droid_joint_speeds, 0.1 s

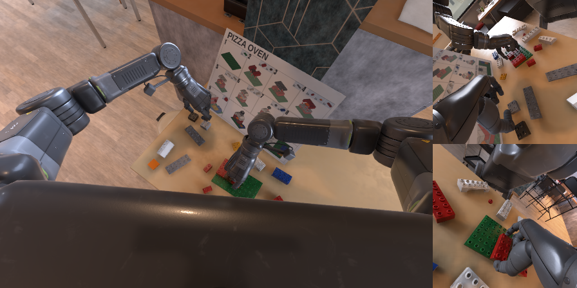R joints 54 31 -98 100 91 -65 -88, 222 -63 24, 1 -1 -100, -88 48 -1, 38, tips 15 12 124, 15 84 125, 6 45 63, -10 43 55, -22 42 51. L joints 53 31 -68 77 96 -78 -84, 419 104 93, 0 0 -100, 50 87 0, 22, tips 17 -22 107, 17 -72 108, 6 -44 74, -10 -40 66, -22 -39 60. Torso joints 344. Base. Head 5 66. Camera 56 6 691, 39 3 -92, 9 -100 0

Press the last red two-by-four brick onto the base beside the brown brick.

[0.00, 0.00, 0.00, 0.00, 0.00, 0.00, 0.00, 0.77, -0.005, -0.079, 0.050, -0.007, 0.079, 0.048, 0.000, 0.000, 0.000, 0.000, 0.000, 0.000, 0.000, 0.000, 0.000, 0.00, 0.00, 0.00, 0.00, 0.00, 0.00, 0.00, 0.77, 0.000, 0.000, 0.000, 0.000, 0.000, 0.000, 0.000, 0.000, 0.000, 0.000, 0.000, 0.000, 0.000, 0.000, 0.000, 0.000, 0.000, 0.000, 0.00, 0.00, 0.00]
